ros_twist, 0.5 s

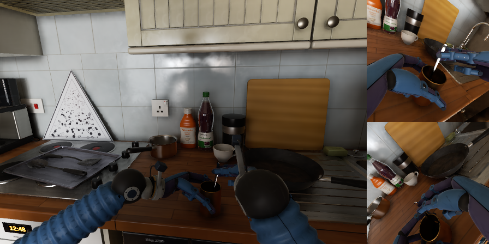R 753 -213 1026, 68 67 -31, 62 -75 -24, 0, tips 16 35 144, 24 48 142, 7 48 143, -9 36 58. L 723 -198 956, -12 -91 -41, -99 14 -1, 67, tips 14 2 143, 24 -79 142, 6 -82 142, -9 -36 58. Camera 219 -199 1321, 95 15 -27, 15 -99 -2

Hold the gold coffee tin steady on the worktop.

right_twist: {linear: {x: 0.005, y: -0.003, z: -0.018}, angular: {x: 0.28, y: 0.36, z: 0.00}}
right_gripper: {position: 0.000}
right_thumb: {thumb_x: 0.000, thumb_y: 0.000, thumb_z: 0.000}
right_index: {index_x: 0.000, index_y: 0.000, index_z: 0.000}
right_middle: {middle_x: 0.000, middle_y: 0.000, middle_z: 0.000}
right_ring: {ring_x: 0.000, ring_y: 0.000, ring_z: 0.000}
left_twist: {linear: {x: 0.000, y: 0.000, z: 0.000}, angular: {x: 0.00, y: 0.00, z: 0.00}}
left_gripper: {position: 0.052}
left_thumb: {thumb_x: 0.000, thumb_y: 0.000, thumb_z: 0.000}
left_index: {index_x: 0.000, index_y: 0.000, index_z: 0.000}
left_middle: {middle_x: 0.000, middle_y: 0.000, middle_z: 0.000}
left_ring: {ring_x: 0.000, ring_y: 0.000, ring_z: 0.000}
